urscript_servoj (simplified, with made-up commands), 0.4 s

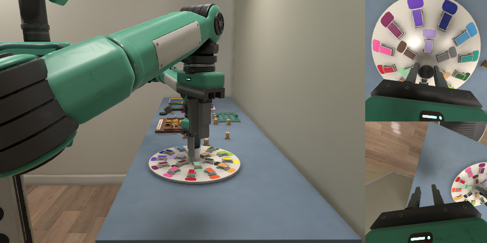R joints 138 88 -117 126 -76 106 31, 389 -442 224, -1 0 -100, -14 99 0, 29. L joints 90 2 -98 90 90 -82 -138, 508 -126 49, 0 0 -100, 72 70 0, 39. Torso joints 572. Base. Camera 172 -949 387, 33 91 -25, 94 -34 -1
right: servoj([2.4043, 1.5323, -2.0434, 2.1921, -1.3312, 1.8465, 0.5429])
right: rq_move(187)
left: servoj([1.5701, 0.0299, -1.7066, 1.5642, 1.5642, -1.4323, -2.4038])
left: rq_move(164)
set_torso([0.572])
set_base([0.000, 0.000, 0.0000])

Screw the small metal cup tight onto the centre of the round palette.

left: servoj([1.5622, 0.0328, -1.6980, 1.5653, 1.5572, -1.4404, -2.7627])
left: rq_move(173)
set_base([0.000, 0.000, 0.0004])
